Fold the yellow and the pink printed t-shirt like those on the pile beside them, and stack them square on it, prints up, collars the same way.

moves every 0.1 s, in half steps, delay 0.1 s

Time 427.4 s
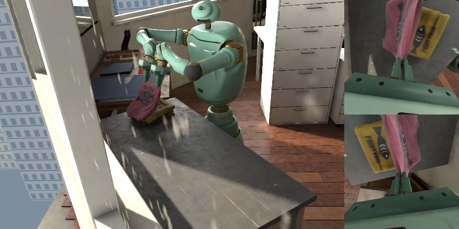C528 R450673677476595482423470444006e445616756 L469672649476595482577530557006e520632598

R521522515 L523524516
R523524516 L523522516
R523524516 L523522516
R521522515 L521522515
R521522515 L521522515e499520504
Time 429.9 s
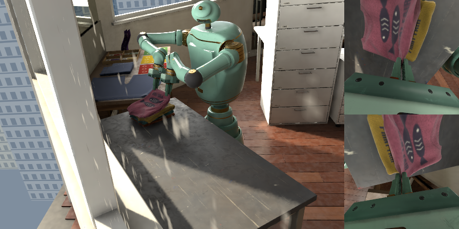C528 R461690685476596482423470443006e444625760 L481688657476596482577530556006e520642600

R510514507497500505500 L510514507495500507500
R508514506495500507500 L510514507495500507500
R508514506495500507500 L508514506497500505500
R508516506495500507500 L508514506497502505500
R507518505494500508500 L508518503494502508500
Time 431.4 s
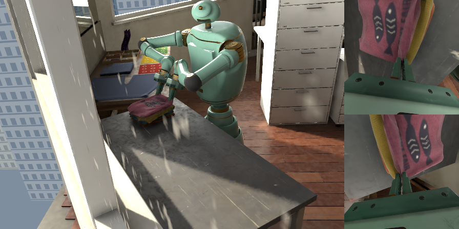C528 R464700687463589473429454447006e444635760 L484698660463589473572546552006e519649604

L504498501
R502496501500500500511 L503498502500500500511
R502496501
R503498502500500500512 L502498501500500500512
R503498502 L503496502
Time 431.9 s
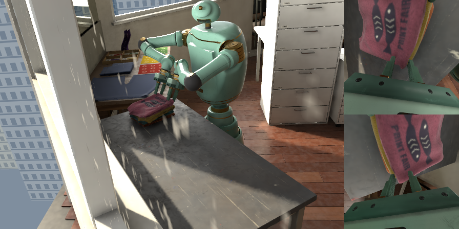C528 R465699688463589473428454448035e444634760 L485698660463589473572546553034e519648604

R503496502 L503494502
R505484503 L505486503
R508474506501500498500 L508474506501500498500
R511470508 L511468508
R511468508501500498500 L511468508501500498500
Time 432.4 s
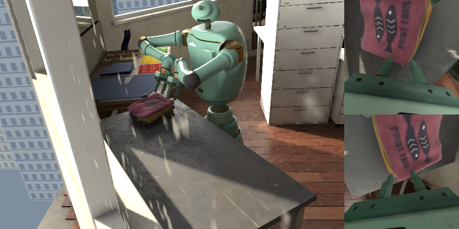C528 R466697688463589473428454448047e444632760 L486695661463589473572545553046e518645604

R511470508502500497500 L510470507
R508468506502500497504 L508468506502500497504
R494462501505500493500 L499462494506500492500e505480489
R481456496508500489505 L489456480508500489506e516484474
R473452490509500487500 L484454474509500487500e520482472
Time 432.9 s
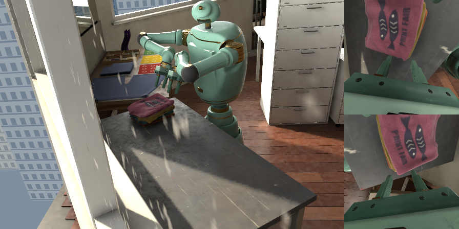C528 R467688690466591475427458447051e444624762 L488686662466591476573542554050e516636604

R473452490509500487504 L484454474509500487504e519478474
R474452491509500487500 L483452476508500486500e515476479
R473452493509500487503 L485452477508500486504e513478482
R471450492509500487500 L484452474508498489500
R471452492509500487504 L484454474508498489504
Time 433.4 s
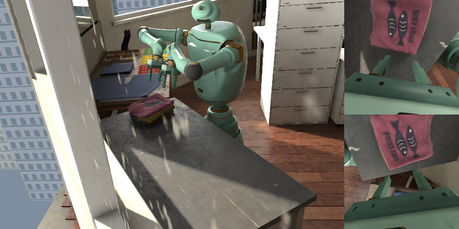C528 R460675688478596483422472444062e445615764 L483673655478596484578527556061e521631597

R473452490509500487500 L483452476509500487500
R474454491510498490500 L485454477509500487500
R486472495 L490472486
R496490499501500498500 L498490496501500498500
L502498501
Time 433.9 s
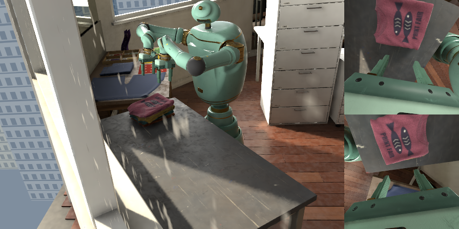C528 R453664686488599491421485441066e447609762 L479662649488599491580515558065e524624594

hold
R502496501500500500511 L501496498500500500511
R499478504 L505478496
R499458509501500498517 L509458494501500498520
R497448510 L512448494
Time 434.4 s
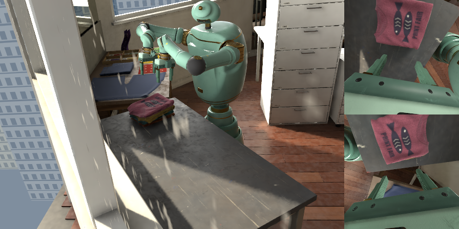C528 R453662686488599491420485441077e447608763 L480660649488599491580515558076e524622594

R496446512502500497511 L510448493502500497511e508464499
R496448512 L507448493502500497500e507468500
R496448512504500498511 L507448493502500497511
R497448510 L510448493
R499450509502500497500 L512452494501500498500
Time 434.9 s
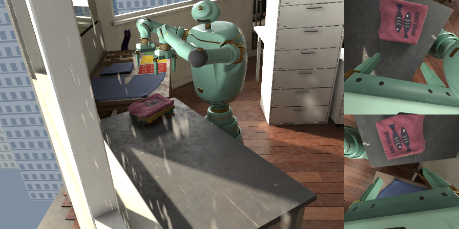C528 R451648689491599493420488441110e450600765 L482646647491599493580511558109e527612593

R498470506 L508470496501500498500
R499490504 L501488498
hold
hold
L502500501
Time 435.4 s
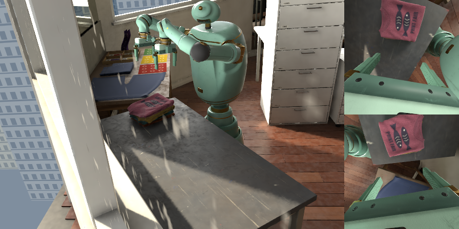C528 R451641691492600494420490441110e451596766 L483639646492599494581510558109e529606593

hold
hold
hold
hold
hold
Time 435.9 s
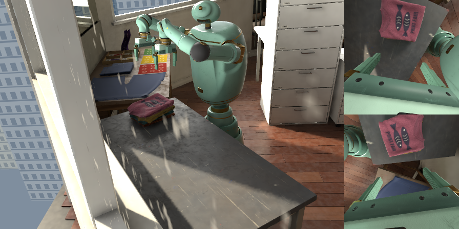C528 R451641691492600494420490441110e451596766 L483640646492599494581510558109e529606593

hold
hold
hold
hold
hold
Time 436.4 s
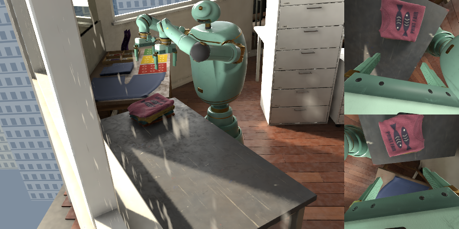C528 R451641691492600494420490441110e451596766 L483640646492599494581510558109e529606593

done
